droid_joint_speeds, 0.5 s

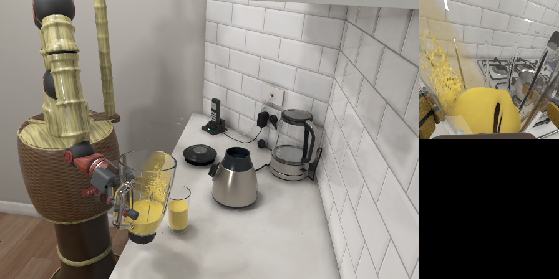R joints 11 -6 71 94 -37 -58 -2, 664 20 195, 90 34 -26, 40 -88 24, 122. Torso joints 341. Camera 1324 -315 763, -71 55 -45, 60 80 4

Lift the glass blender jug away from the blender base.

[0.05, 0.04, -0.10, 0.03, -0.16, 0.00, 0.40, 0.15, 0.000]
